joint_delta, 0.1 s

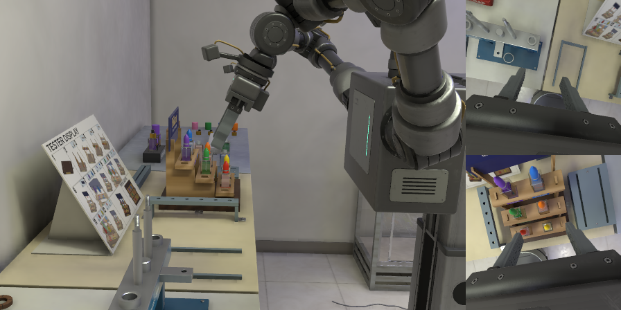R joints 146 64 -121 134 -79 7 -23, 448 -393 249, 44 0 -90, 1 -100 0, 75. L joints 156 42 -123 130 -69 20 -7, 457 291 332, 42 0 -91, 0 -100 0, 62. Torso joints 712. Base. Camera 416 1228 529, 2 -97 -24, -100 -2 2

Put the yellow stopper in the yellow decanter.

R530530520554492458529500 L499500499499500499499500 B500500500
